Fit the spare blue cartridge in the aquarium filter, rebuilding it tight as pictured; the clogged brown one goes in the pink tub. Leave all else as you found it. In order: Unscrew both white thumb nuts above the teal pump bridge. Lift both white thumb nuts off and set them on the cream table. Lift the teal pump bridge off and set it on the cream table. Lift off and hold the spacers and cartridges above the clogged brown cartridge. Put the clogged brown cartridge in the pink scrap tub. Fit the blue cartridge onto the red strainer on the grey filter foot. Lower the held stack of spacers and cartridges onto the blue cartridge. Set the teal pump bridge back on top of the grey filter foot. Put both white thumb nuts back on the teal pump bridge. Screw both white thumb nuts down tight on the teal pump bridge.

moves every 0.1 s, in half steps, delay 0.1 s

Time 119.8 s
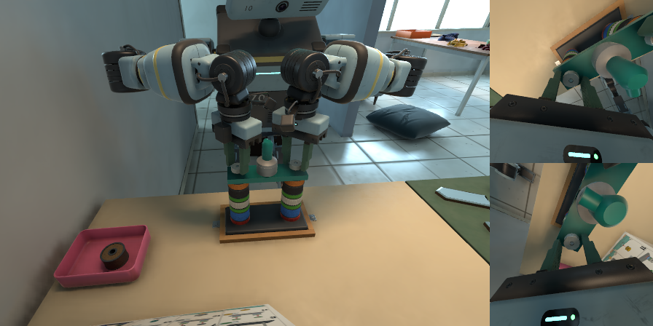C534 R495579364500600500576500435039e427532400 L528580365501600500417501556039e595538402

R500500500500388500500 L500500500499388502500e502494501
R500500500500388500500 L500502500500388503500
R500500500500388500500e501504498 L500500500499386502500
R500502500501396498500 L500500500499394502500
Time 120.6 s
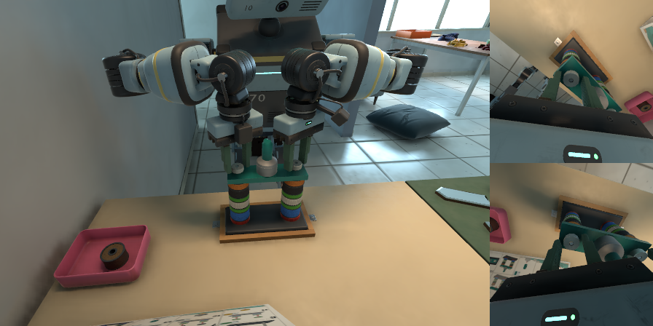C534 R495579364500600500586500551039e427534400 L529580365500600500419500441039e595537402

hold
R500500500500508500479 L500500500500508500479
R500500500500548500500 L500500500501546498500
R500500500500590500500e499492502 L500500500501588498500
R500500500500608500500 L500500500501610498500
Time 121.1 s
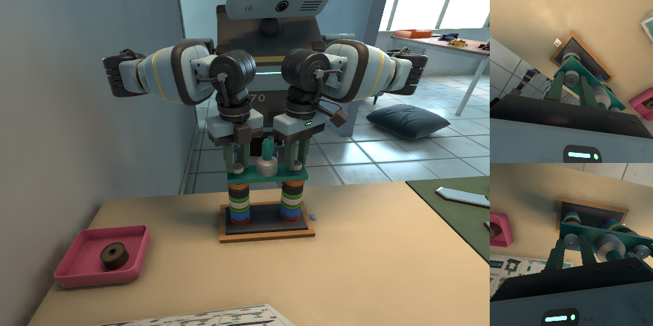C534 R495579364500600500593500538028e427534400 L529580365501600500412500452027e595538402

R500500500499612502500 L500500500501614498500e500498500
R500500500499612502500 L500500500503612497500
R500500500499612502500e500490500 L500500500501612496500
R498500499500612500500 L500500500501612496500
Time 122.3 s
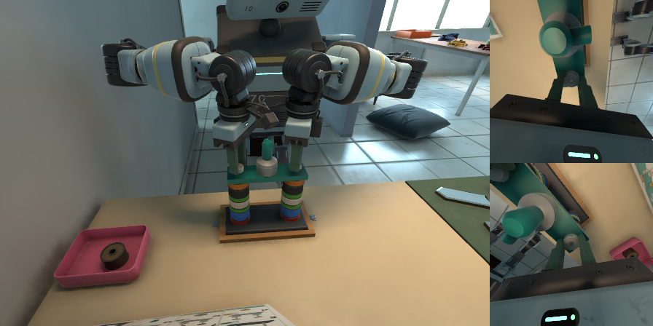C534 R495579363501600500440500420027e427528401 L529580365500600500550500586027e595539402

R499500502499612502500 L500500500500612497500
R499500502500612500500e499484504 L499500502500612497500
R499500502500612500500 L499500502500612497500
R499500502499614502500 L499500502501612496500
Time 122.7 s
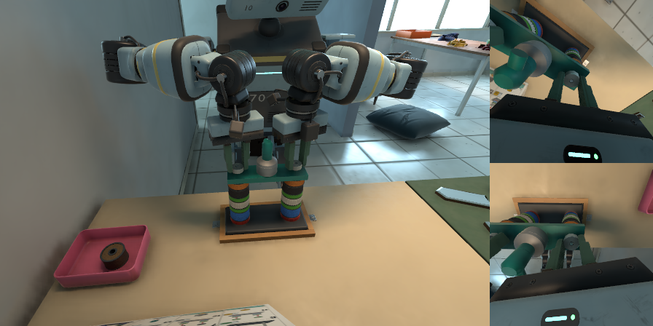C534 R495579363501600500401501490027e427525402 L529580365500600499598500521027e595540402

R500500503499598502512 L499500502501598496512e496498499
R500500503500520500500e502492501 L499500502501520498500
R499500502500436500500 L500500500500438500500
R498500499500396500500 L501500498500396500500e497494500
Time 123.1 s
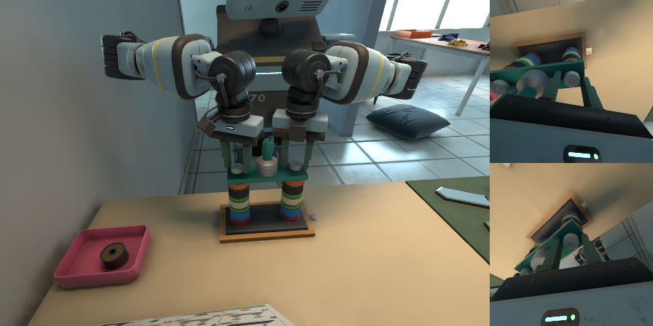C534 R495579364501600500404501528039e427525402 L528580365500600499599500483039e595539402

R500502500502388501500 L501502498500386500500
R501500498500388500500 L500500500499386502500
R500500500500386500500e500510497 L500500500499388502500e500498500
R500500500500386500500 L500500500499388502500
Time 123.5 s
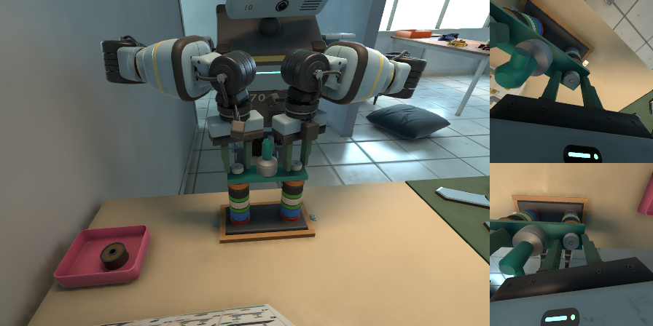C534 R495580364501600500415501448039e427528401 L528580365500600500579500561039e595539402

R500500500500388500500 L500500500499388502500
R500500500500388500500e500508500 L500500500497388503500e500494500
R500500500500388500500 L500500500499388502500
R500500500500388500500 L502498501500388503500
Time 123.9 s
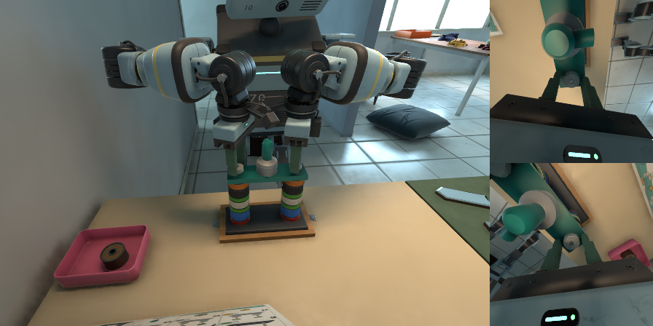C534 R495580364500600500472500404039e427530401 L528580365501600499518501598039e595539402

R500500500502388501500e501506498 L500500500499386504500e504498501
R500500500502388501500 L500500500499386502500
R500500500500386500500 L500500500499388502500
R500502500501388498500e498508499 L500500500499388502500
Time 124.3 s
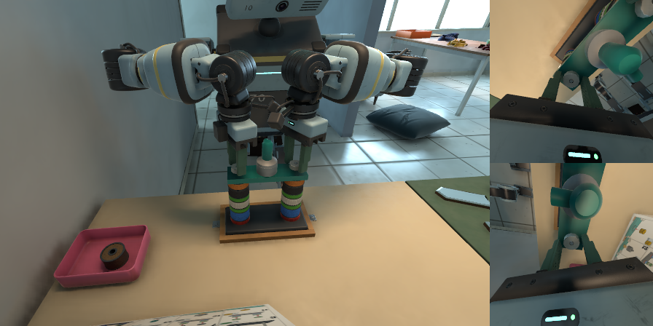C534 R495579364500600500552500414039e427531400 L529580365500600500439501579039e595538402

R500500500500388500500 L500500500499388502500e502492501
R500498500500388500500 L500500500499388502500
R500500500500388500500 L500500500499388502500
R500502500501388498500e497506500 L500500500500388503500
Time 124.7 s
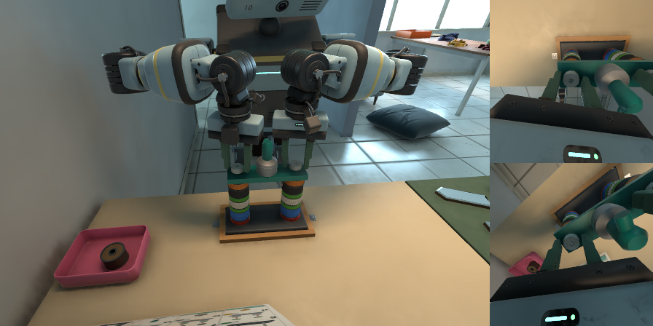C534 R495579364500600500600500491039e427534400 L529580365501600500400501497039e595538402

R500502500501402498479 L500500500499402502479
R500500500500480500500 L500500500499480502500
R500500500499564502500 L499500502500564500500e500494500
R500500500499604502500 L500500500501604498500
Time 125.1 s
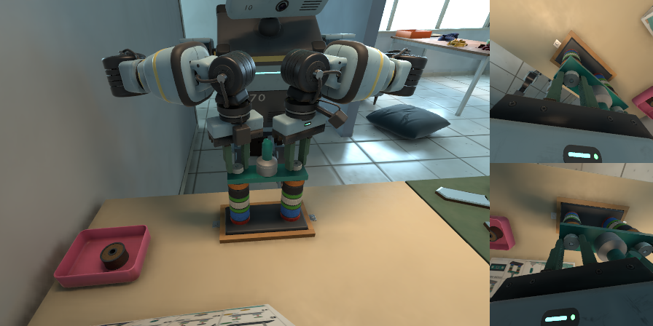C534 R495580364501600500593499536027e427534400 L529580365501600500411500454027e595538402

R500500500499612502500e503490500 L500500500501612498500
R500500500499612502500 L500500500503614497500
R500500500499612502500e503490500 L500500500501614496500
R500500500499612502500 L500500500501612496500
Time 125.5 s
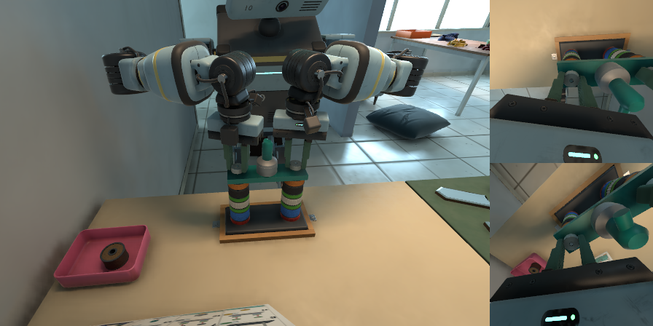C534 R495580364501600500586500449027e427533400 L529580365500600500409500542027e595539402

R498500499499614502500e500488503 L498500499500612497500e496498499
R497500500499614502500 L498500499500612497500
R497500500499612502500e502488501 L498500499500612497500
R499500502499612502500 L500500500498614496500
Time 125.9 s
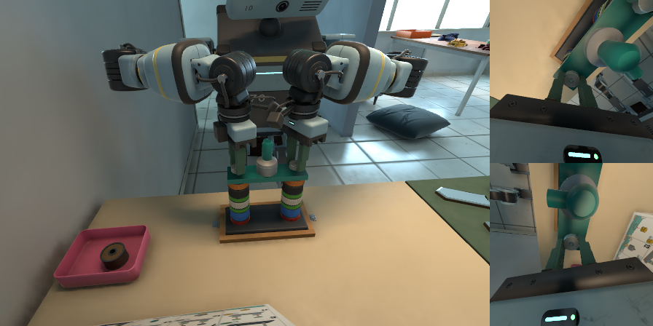C534 R495580363501600500530500405027e427531400 L529580365499600500460500591027e595539402

R499500502499612502500e500486503 L500500500498614496500
R499500502499612502500 L498500499500612497500
R499500502499614502500 L498500499500612497500e496494499
R499500502499614502500 L499500502500612497500
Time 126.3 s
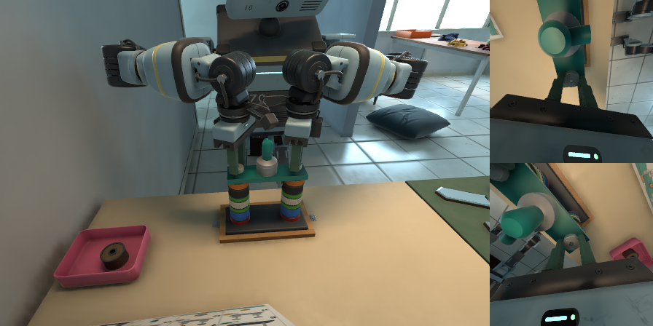C534 R495580363501600500441501420027e427529401 L529580365499600500550500586027e595539402

R499500502499612502500e504486501 L499500502500612497500
R499500502500612503500 L499500502501614496500
R499500502500612503500e503486503 L499500502501614496500
R499498502499612502500 L499500502501612496500
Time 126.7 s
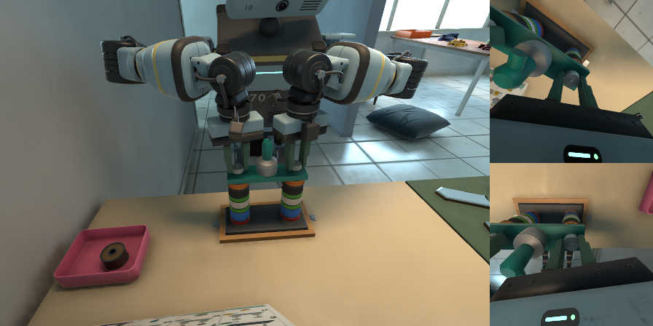C534 R495580363501600500402501480027e427527401 L529580365499600500595501531027e595539402

R500498503499604502500e503486503 L499500502501604496500
R500498503502566501500 L499500502501568496500
R500498503502526501500 L499500502500526497500
hold
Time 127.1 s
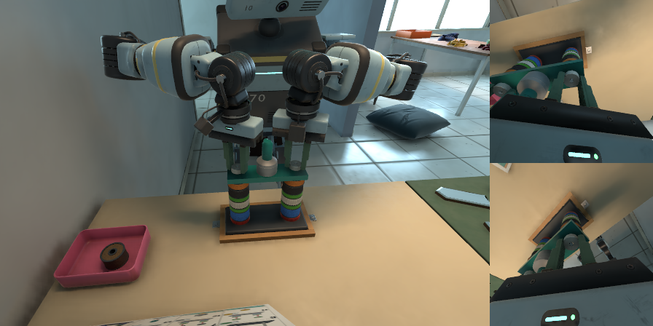C534 R495580363501600500413501549027e427525402 L529580365499600500592501461026e595540402

hold
R500498503502452501512e503500500 L500500500498452499512e497492500
R500498503502406501500 L500500500498406499500
R500500500502386501500 L499500502500388500500
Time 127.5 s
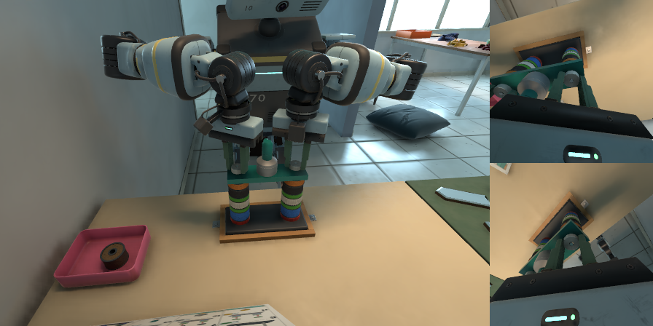C534 R495580364500600500404500529039e427525402 L529580365500600500598500482036e595540402

R498502499500386500500e500512497 L500502500499386502500e502494501
R500502500500388500500 L501502498499386502500
R500498500500388500500 L502498501499388502500
R500500500502388501500e503510497 L500500500499388502500
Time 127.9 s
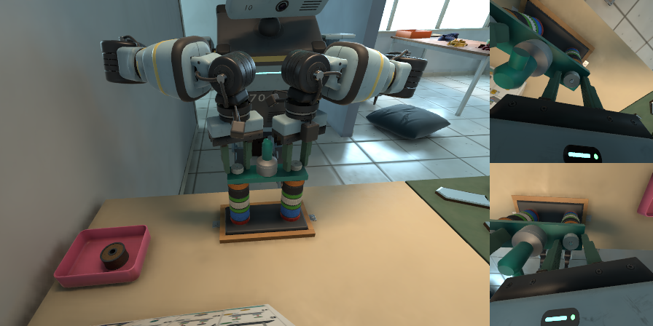C534 R495580364500600500415500448039e427528401 L529581365500600500579500562038e595539402

R500500500502388501500 L500500500499388502500
R500500500501388498500e500506500 L500500500499388502500e502498501
R500502500501388498500 L500500500499388502500
R500500500500388500500 L500500500499386502500e502492501
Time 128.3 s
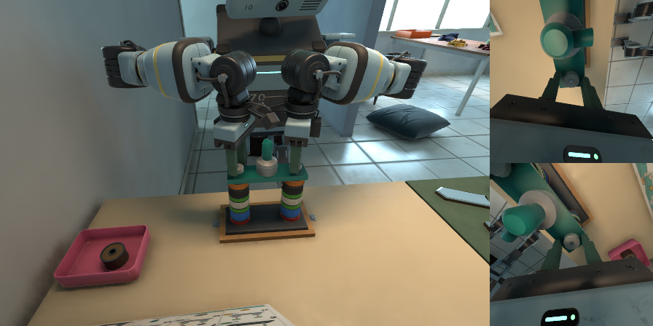C534 R495580364500600500471500404039e427530401 L528580365500600499518501598038e595539402

R500500500500388500500 L500500500500388503500
R500500500500388500500e498508499 L501500498500388503500
R500500500500388500500 L500500500499388502500
R500500500500388500500 L500500500499388502500
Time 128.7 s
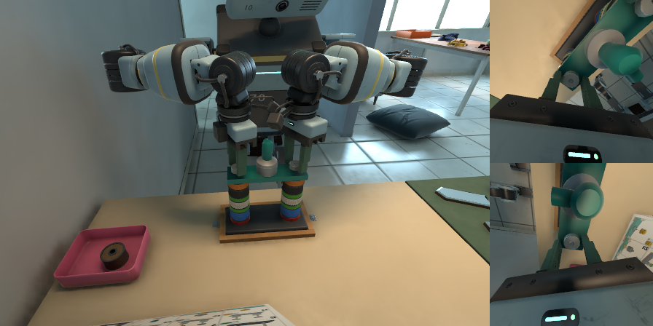C534 R495580364500600500560500420039e427532400 L529580365500600500431500572038e595538402

R500502500500386500500e501506498 L500500500499388502500e500496500
R500500500500386500500 L500500500499386502500
R500500500502388501500 L500498500499388502500
R500498500503388500500e501504498 L500500500499388502500e502496501
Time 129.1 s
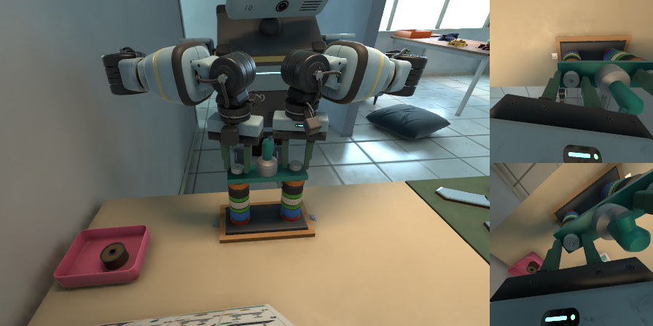C534 R495580364500600500598500481039e426534400 L529580365501600500400501508038e595538402

R500500500501402498479 L500502500499402502479
R500500500500480500500 L500500500499480502500
R500502500500564500500e499492502 L500500500500564500500
R500500500499606502500 L500500500501606498500
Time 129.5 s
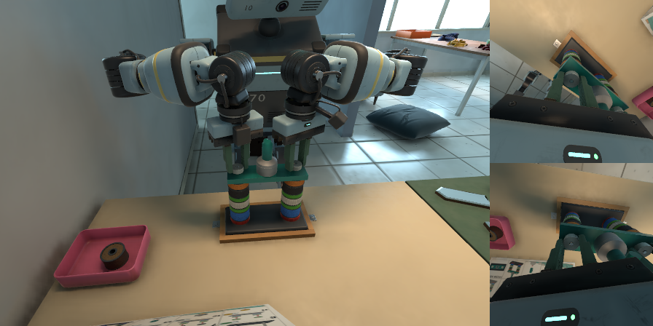C534 R495580364500600500593500536028e427535400 L529581365501600500411500454027e595538402

R500500500499614502500 L500500500501612498500
R500502500499612502500 L500500500503612497500e496496499
R500502500499612502500e499490502 L500500500501612496500
R498502499499612502500 L500500500501614496500
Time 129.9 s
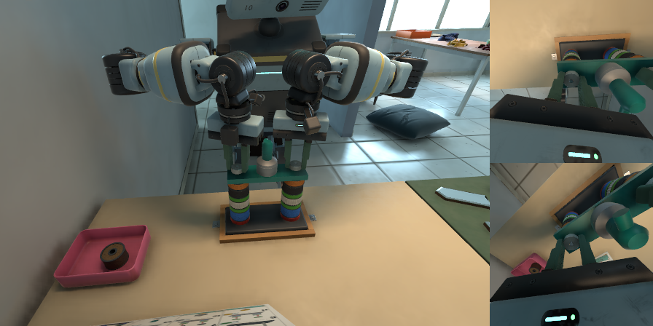C534 R495580364500600500586500449027e427532400 L529581365499600500409500541026e596538402

R498502499500612500500 L500500500501614496500
R497500500500614500500e502490501 L500500500499612494500
R497500500499614502500 L500500500499612494500
R499500502499612502500e502488501 L500500500499612494500e497496500
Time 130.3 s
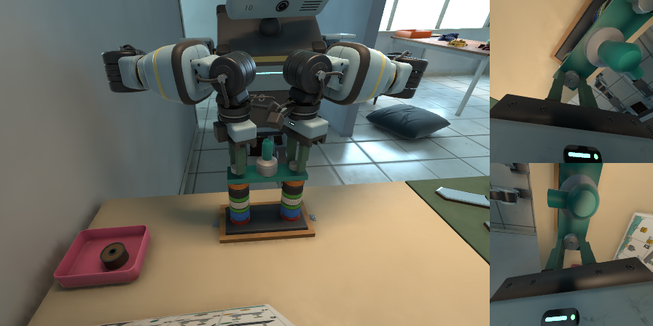C534 R495580363501600500520500402027e427531401 L529581365499600500469500595027e595540402

R499500502500612500500 L500500500500614497500
R499500502500612500500e500486503 L500500500500612497500
R499500502500612500500 L500500500500612497500
R499500502499614502500 L499500502500614497500
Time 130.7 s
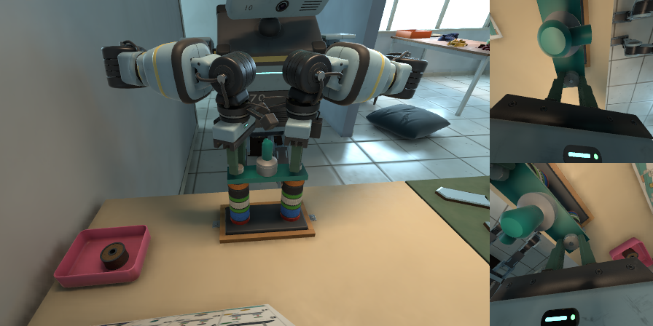C534 R495580363501600500441500419027e427528401 L529581365500600500550500587026e595540402

R499500502499614502500e502488501 L499500502500614497500e498496499
R499500502500612500500 L499500502500612497500
R499500502499612502500e503484503 L499500502501612496500
R499500502499612502500 L500500500501614496500
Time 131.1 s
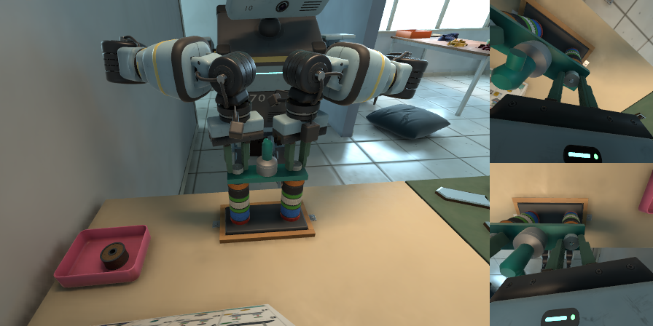C534 R495580363501600500402501480027e427527401 L529581365499600500595501531026e596540402

R499500502500598500512 L499500502501598496512
R499500502500520500500 L499500502500520497500
R500500500500436500500e501504498 L499500502498436499500e496494499
R500500500500396500500 L501500498500394500500
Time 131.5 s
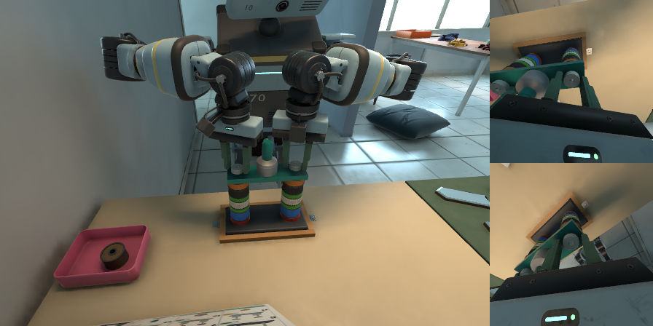C534 R495580364501600500404501527039e427526402 L528581365500600500599500483039e595540402

R500500500500388500500 L501500498499388502500
R500502500500388500500e501508498 L500500500499388502500e502498501
R501500498500388500500 L500500500499388502500
R500500500500386500500 L502500501499386502500e500494500
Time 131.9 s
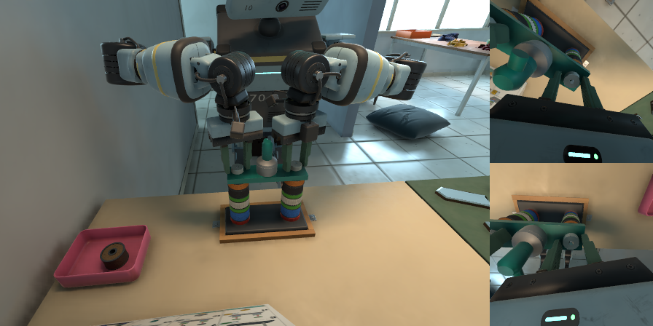C534 R495580364501600500410501457039e426528401 L528581365500600499585500552039e595540402

R500500500500386500500 L500500500499386502500
R500500500500388500500e503508497 L500500500500388503500
R500500500500388500500 L500500500500388503500
R500500500500388500500 L501500498499388502500e502492501
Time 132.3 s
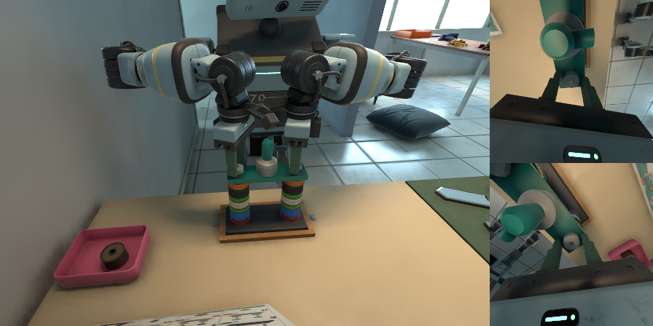C534 R495580364500600500472500404039e426530401 L528581365500600500518500598039e595539402

R500502500502388501500 L500500500499388502500
R500500500502388501500e500506497 L500498500499388502500
R500500500500388500500 L500500500499388502500
R500500500500388500500e497504500 L500500500499386502500
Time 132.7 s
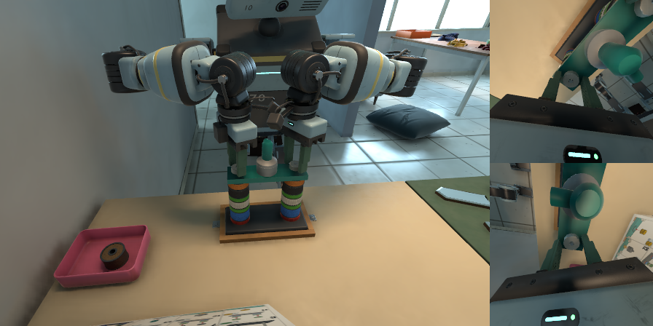C534 R495580364500600500552500414039e427532400 L529581365501600500439501579039e595538402

R500500500501388498500 L500500500499388502500
R500498500501388498500 L500500500497388503500e500492500
R500500500500402500479 L500500500497402503479
R500502500500480500500 L500500500500480500500
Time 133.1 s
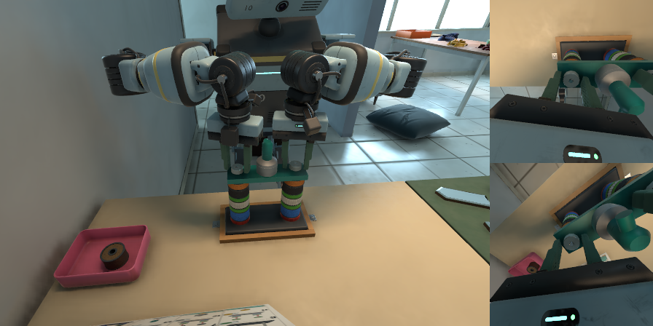C534 R495580363500600500600500490039e427534400 L528581365501600499400501499036e595538402

R500502500500564500500e500496500 L499502502503564500500
R500502500500606500500 L499502502501606498500
R500502500500614500500e502490501 L500502500503614497500e502500501
R500502500499614502500 L500502500503616497500
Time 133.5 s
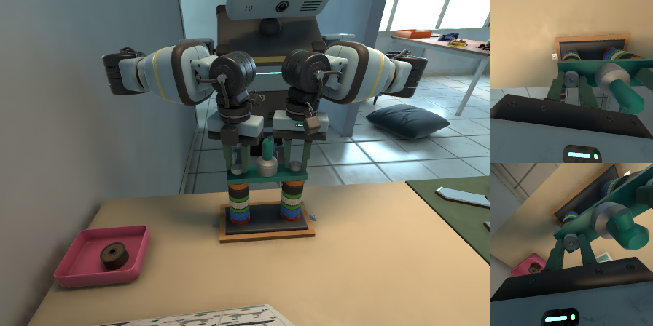C534 R495580364500600500591500458028e427533400 L529580365500600499405500530028e595539402

R500502500499614502500 L500502500501614496500
R499502502500612500500e497492503 L500502500501614496500
R499502502500612500500 L500502500501614496500
R499502502500614500500e500488503 L500502500500614497500e502496501
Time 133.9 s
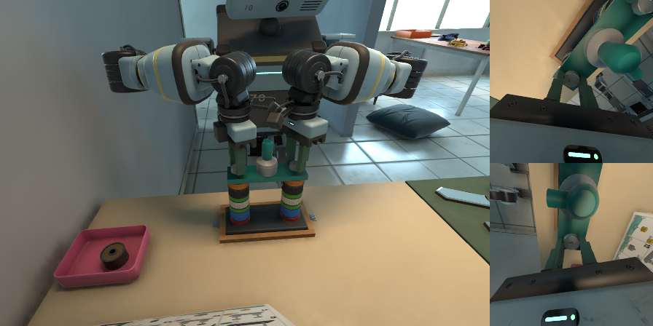C534 R495580363500600500530500405028e427532400 L529581365500600500460500591028e595539402

R499502502499614502500 L500502500500614497500
R499502502499614502500 L500502500500614497500
R500502500500616500500e502490501 L500502500500616497500
R500502500500614500500 L500502500500614497500
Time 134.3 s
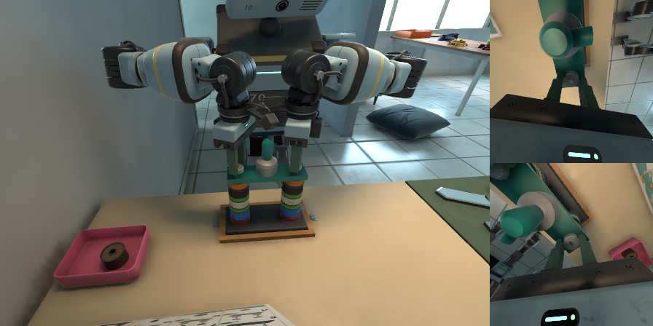C534 R495580364500600500450500413028e427530401 L529581365500600500540500592028e595539402

R500502500500606500500e502490501 L500502500501606498500
R500502500500570500500 L500502500501570498500
R500502500500530500500 L500502500500530500500
hold
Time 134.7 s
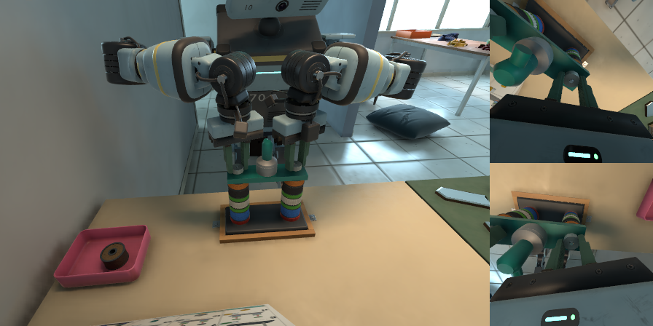C534 R495580364500600500406500465027e427528401 L529581365500600500589500545027e595540402

hold
R500502500500506500515 L500502500500506500515
hold
hold
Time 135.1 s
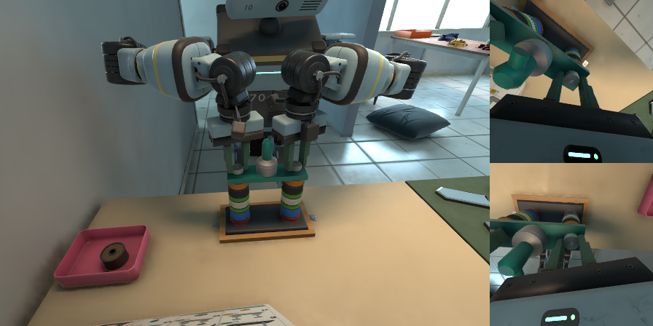C534 R495580364500600500406500466034e427528401 L529581365500600500590500544037e595540402

hold
R500496500 L500496500500502500500
R500482500 L500482500
R500464500 L500466500
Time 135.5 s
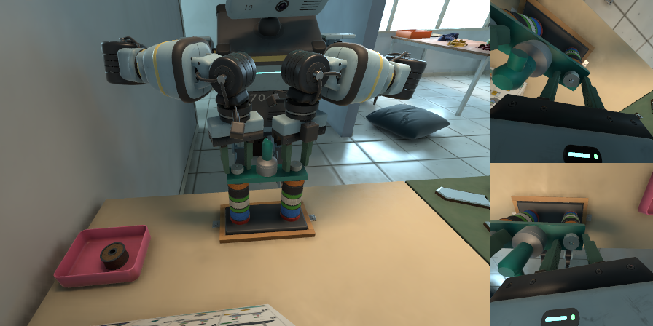C534 R495580364500600500405500468042e427528401 L529580365500600500591500542042e595540402

R500448500 L500450500
R496438502e504466508 L504438501e498460506
R482436509e502476504 L521436509e517444511
R464440519e470472522 L539442519500498500500e540444517
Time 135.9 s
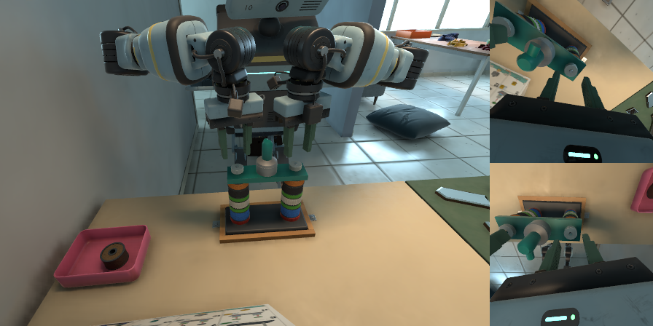C534 R493567364500600500405500468042e427522403 L530567366500600500591500542042e596531403

R439444530 L561448529e564446526
R426444538 L576450536e579456533
R423456538 L581458537e578470535
R428466534502500501538 L573466534503500500538e568468537
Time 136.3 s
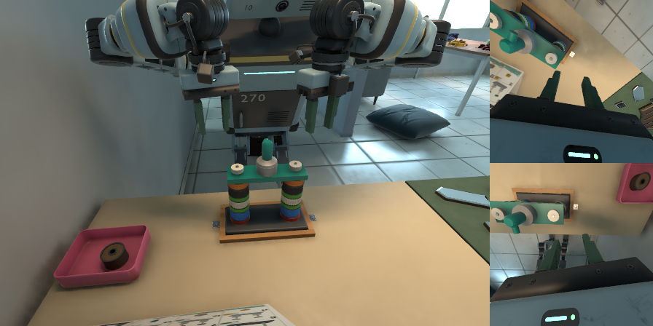C534 R479555371500600499405500468042e414517411 L545557373500600499591500542042e611522409

R443478526 L555476524e549476529
R463486517 L536484516e530486520
R481494508 L519494508
hold
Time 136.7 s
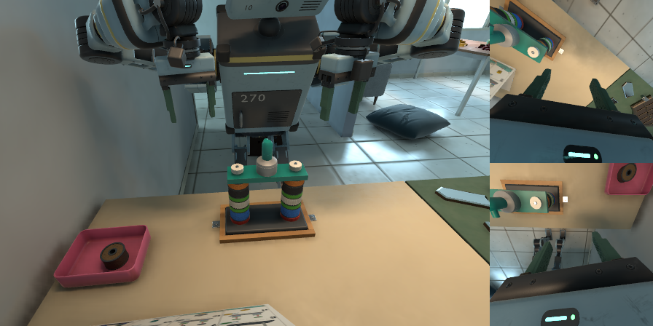C534 R470552375500600500405500468080e406517416 L554553377500600500591500542080e619518414

hold
hold
hold
hold
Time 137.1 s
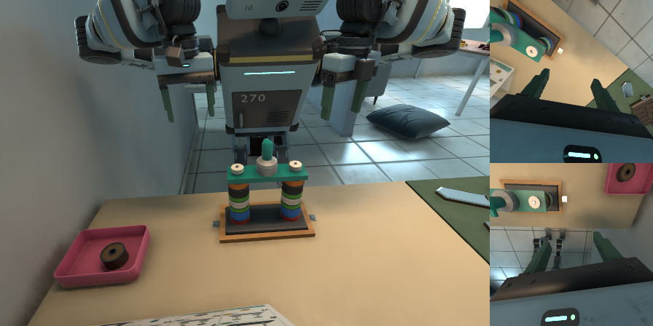C534 R470552375500600500405500468080e406517416 L554553377500600500591500542080e619518414

hold
hold
hold
hold
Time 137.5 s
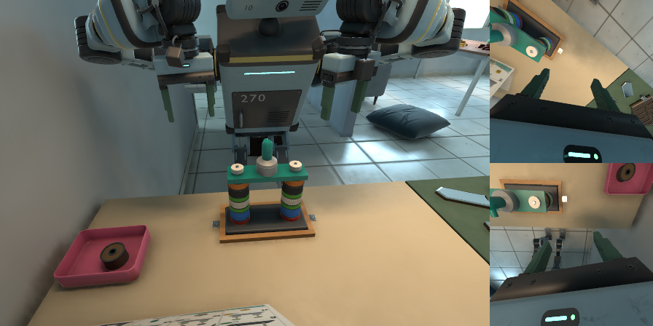C534 R470552375500600500405500468080e407517416 L554553377500600500591500542080e619518414

done
